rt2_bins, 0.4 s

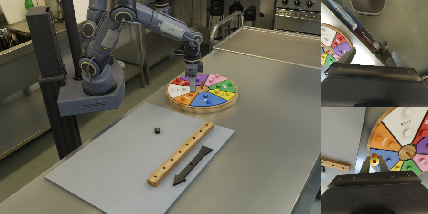R 464 -319 958, 0 0 -100, 37 93 0, 25. L 413 113 1078, 0 0 -100, 0 100 0, 110. Base. Camera 147 -1597 1666, 11 85 -52, 98 -17 -6

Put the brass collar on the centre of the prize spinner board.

0 165 190 127 128 128 128 255 128 128 128 128 128 128 0 128 128 128
